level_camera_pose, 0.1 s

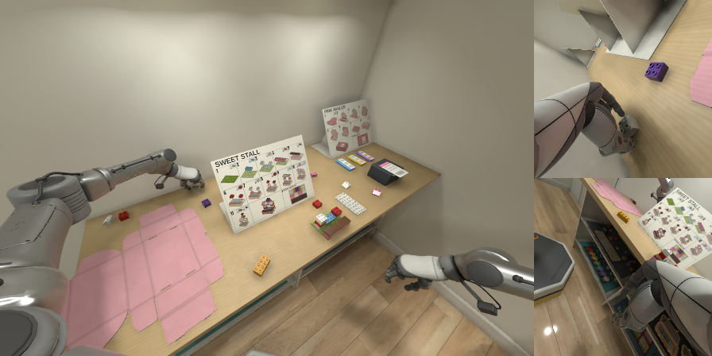R 421 634 229, 1 100 0, -89 1 45, 22, tips 14 24 134, 17 77 136, 7 47 80, -11 43 71. L -358 621 668, -8 96 28, -96 0 -29, 29, tips 13 -19 134, 16 -83 136, 7 -47 80, -11 -43 71. Base. Head 9 40. Camera 643, 0 64 77, 100 0 0
R605659307501600500411501545022t500500500i500500500m500500500r500500500 L410655417492596528404500471029t500500500i500500500m500500500r500500500 B500500500 E500500

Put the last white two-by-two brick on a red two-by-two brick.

L410655417492595528404500471027t500497500i500503500r500500499
